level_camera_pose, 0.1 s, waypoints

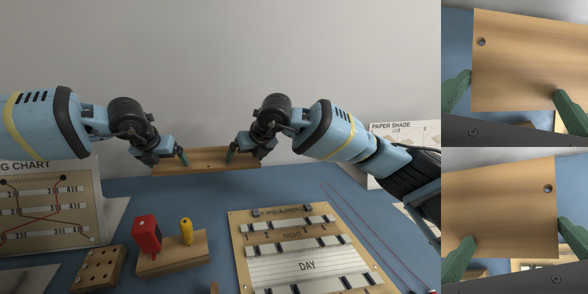R 84 323 396, -20 92 33, 96 12 25, 110. L -172 323 368, 13 93 36, 99 -12 -5, 110. Base. Camera 547, 0 57 82, 100 0 0
R521581349480592533596512525110 L457581342513593536599488495110 B500500500

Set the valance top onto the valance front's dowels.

R509575343475592531594515531110 L452575337518591536598485491110 B499500500
